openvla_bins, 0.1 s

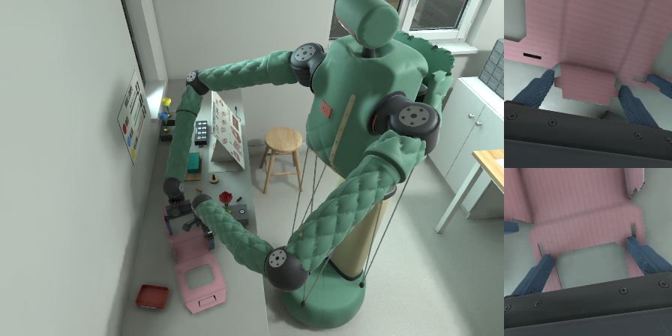R -304 268 1502, 14 90 41, -93 27 -27, 110. L -187 295 1432, 1 72 69, -38 -64 67, 96. Base. Camera 1244, -1 -72 -69

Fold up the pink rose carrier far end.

128 128 128 128 128 128 255 123 129 126 128 128 128 216 128 128 128
